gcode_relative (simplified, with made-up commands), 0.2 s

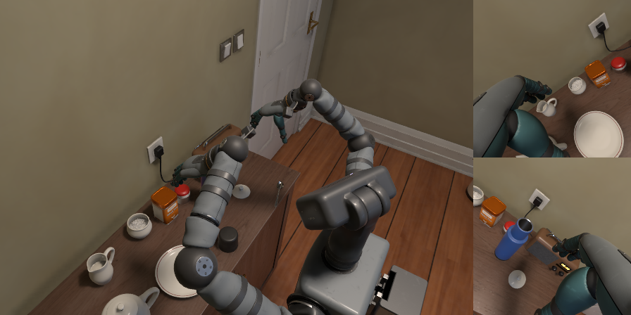R 411 -344 397, 0 0 -100, 100 0 0, 96, tips 15 -12 123, 21 106 124, 4 106 125, -13 107 122, -28 104 102. L 442 -13 423, 0 0 -100, -100 0 0, 96, tips 15 12 123, 21 -106 124, 4 -106 125, -13 -107 122, -28 -104 102. Camera 39 518 1145, 36 -64 -68, -85 -52 4

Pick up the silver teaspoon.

T1 G91 G1 X-0.1 Y0.0 Z0.3
T1 M100 (middle) 0.0 -2.0 0.0
